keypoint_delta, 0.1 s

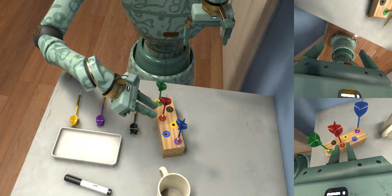R 37 716 503, 78 62 -9, -12 0 -99, 22. L 200 636 711, 0 100 0, -100 0 -5, 110. Camera 818, 2 80 61, 100 -3 0

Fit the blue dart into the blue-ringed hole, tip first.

R507498457498499515504499514 L500500500
